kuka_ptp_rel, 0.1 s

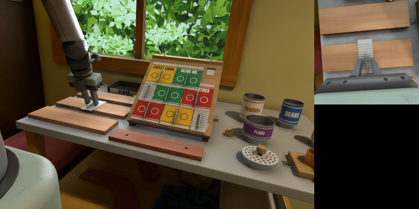R joints -31 52 -12 97 6 14 19, 617 205 37, 33 0 -94, 0 -100 0, 26. Torso joints 576. Base. Camera -46 -257 326, 90 27 -34, 31 -95 6

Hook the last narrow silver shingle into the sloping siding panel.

PTP_REL {A1 0.03, A2 0.00, A3 0.02, A4 0.07, A5 -0.01, A6 -0.08, A7 -0.01}
